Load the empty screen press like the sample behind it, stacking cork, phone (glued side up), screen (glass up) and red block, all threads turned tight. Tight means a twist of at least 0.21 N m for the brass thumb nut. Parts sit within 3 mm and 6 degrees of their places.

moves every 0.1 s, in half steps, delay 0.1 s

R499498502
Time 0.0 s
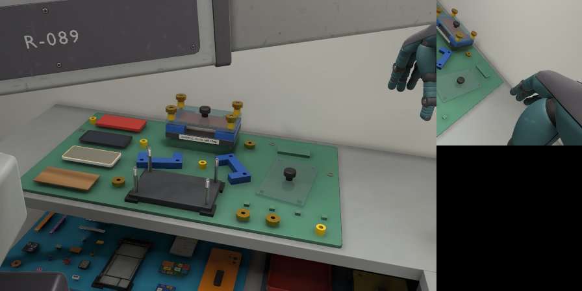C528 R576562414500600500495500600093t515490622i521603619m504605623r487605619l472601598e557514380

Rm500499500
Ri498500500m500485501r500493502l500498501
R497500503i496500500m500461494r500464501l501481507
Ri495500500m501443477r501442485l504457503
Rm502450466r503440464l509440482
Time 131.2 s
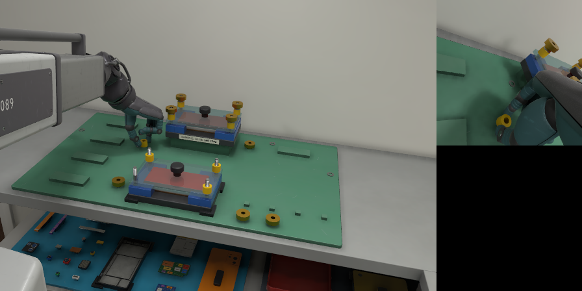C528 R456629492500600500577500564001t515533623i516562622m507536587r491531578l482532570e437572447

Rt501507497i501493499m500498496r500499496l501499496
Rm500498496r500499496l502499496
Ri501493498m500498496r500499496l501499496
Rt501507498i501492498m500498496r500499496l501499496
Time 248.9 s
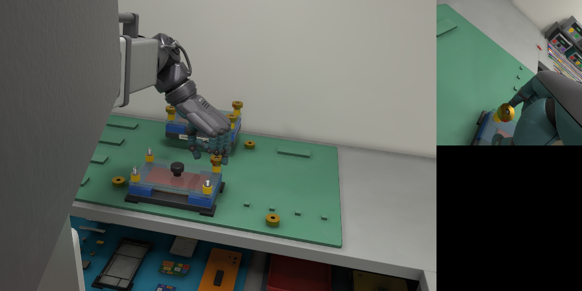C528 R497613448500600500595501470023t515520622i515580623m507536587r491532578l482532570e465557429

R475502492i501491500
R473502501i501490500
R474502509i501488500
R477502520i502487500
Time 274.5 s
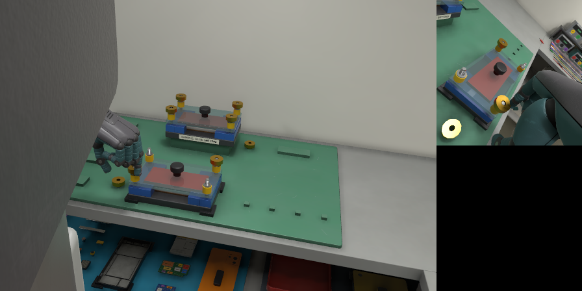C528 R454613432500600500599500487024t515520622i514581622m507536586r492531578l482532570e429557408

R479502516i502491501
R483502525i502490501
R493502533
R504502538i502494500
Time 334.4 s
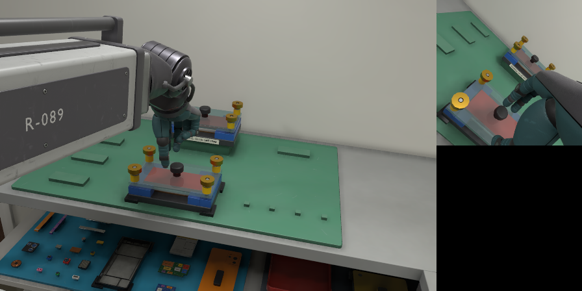C528 R478603432500600499504501600044t515518622i524577623m506577623r491531578l482532570e471549382

R529506496499416502500
R529508496499414502500
R529508496499414502500
R528508495499416502500
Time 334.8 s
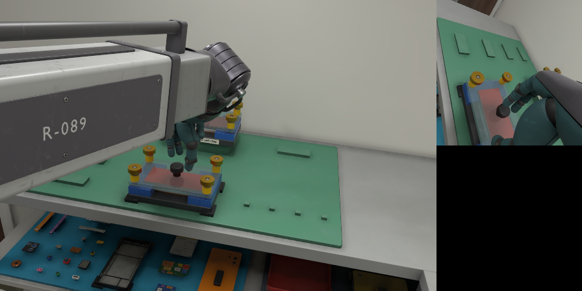C528 R485604431501600500446501584044t515518622i524577623m506577623r491531578l482532570e490550389

R528508495499416502500
R529510493497416503500
R529510493497418503500
R525510495499424502500
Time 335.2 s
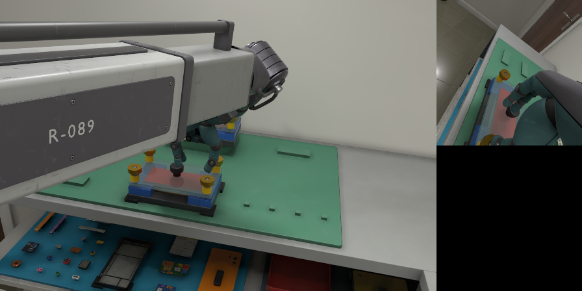C528 R491606429501600501407500537044t515518622i524577623m506577623r491531578l482532570e504552401

R521508497497432500500
R518508497497444500500
R514506499497456500500
R508506499497468500500
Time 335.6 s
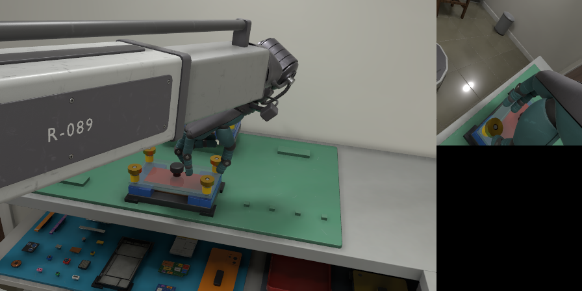C528 R495608428500600501400500493044t515518622i524577623m506577623r491531578l482532570e510554414

R506506500497480500500
hold
R500502500500498500500
hold
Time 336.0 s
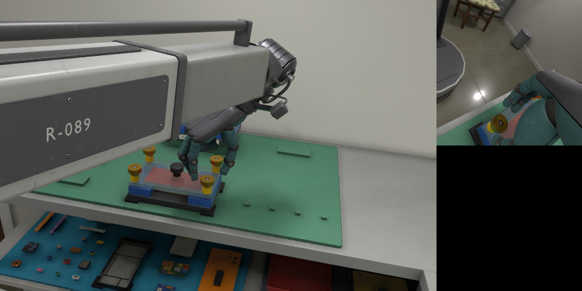C528 R497609428500600500404500472044t515518622i524577623m506577623r491531578l482532570e510555418

hold
hold
hold
R499500502
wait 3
R499512502t500505500i500496500m500497500
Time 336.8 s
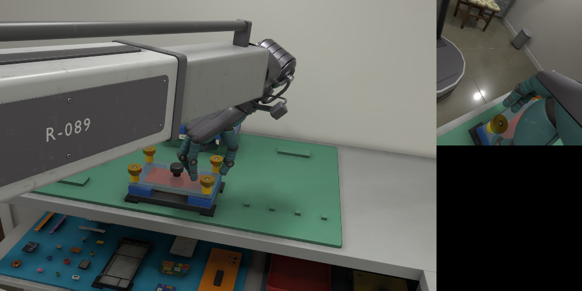C528 R497609427500600500404500472044t515518622i524577623m506577623r491531578l482532570e510555418

R499522502t500506500i500494500m500496500
R500524503i500494500m500496500
R500518503t500504500i500494500m500496500
Rt500504500i500494500m500496500
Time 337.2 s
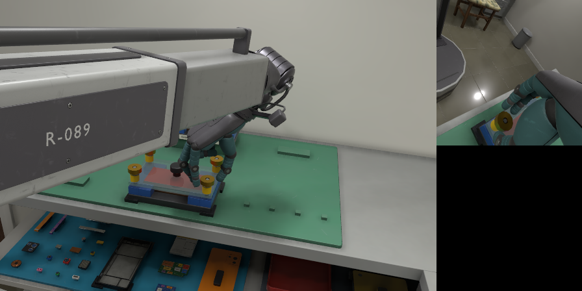C528 R497613428500600500404500472033t515524622i524571623m506573623r491531578l482532570e510558418

Rt500504500i500494500m500496500
Rt500504500i500493499m500496500
Rt500504500i500493499m500496500
Rt500499500i500499500m500496500
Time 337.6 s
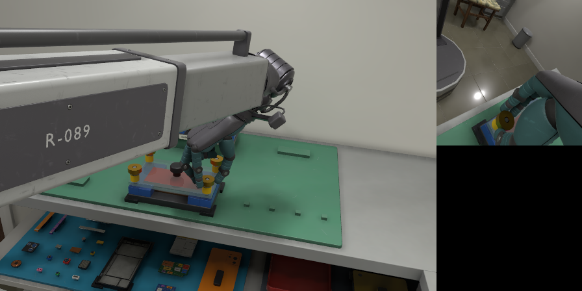C528 R497614428500600500404500472024t515527622i524565623m506568623r491531578l482532570e510559418

Rt500499500m500496500
Rm500496501
Rm500498500
Rt501511497i499493499m500496498r500499498l501500499
R500502500501504498500t502521493i498488497m500491496r500499496l501499496
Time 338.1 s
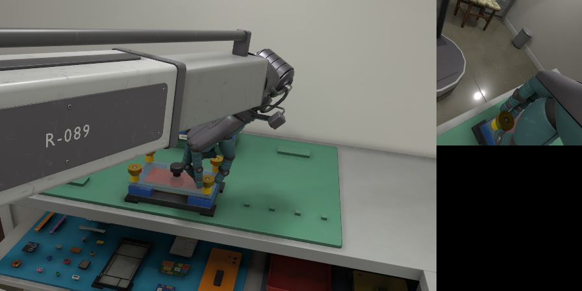C528 R496614428500600500404500472023t515526622i524565623m506564623r491531578l482532570e510559418

R500502500500520497500t503528489i498484496m500487494l502499496
R502500501500540500500t502519493i498489497m500491496r500499496l502499496
R502500501500568500500t503518494r500499496l502500496
R499500502500592500500t504519493i498489497m499490496r500499496l501499496
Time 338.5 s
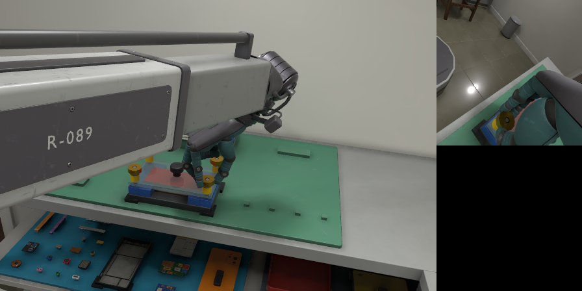C528 R497614427500600500400500493019t514529621i524563623m507565623r492530574l483531565e511559414

R499500502501602498500t505521492i498487497m499488495r500499496l501499496
R500500503501604498500t505519493i498489497m499489495r500499496l501499496
R500500503501604498500t505518494i498490498m499490496r500499496
R500500503501604498500t506521492i498490497m499489495r500499496
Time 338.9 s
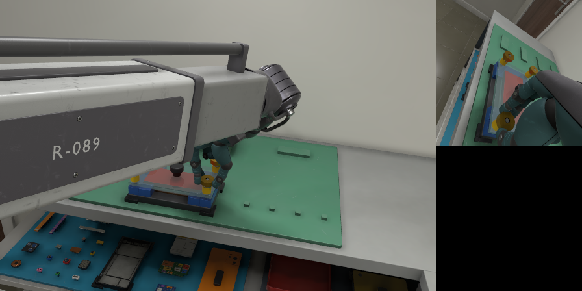C528 R496614428500600499422501562019t513529622i524562623m507564622r492529570l484530560e507558396

R502500501500606500500t506518494i498491498m499491497r500499496l500501499
R502502501500606500500r500500496l500501499
R502502501501604498500t506519493m499489496
R500500500501604498500t506522492i497489497m499488495r500500497l500501499
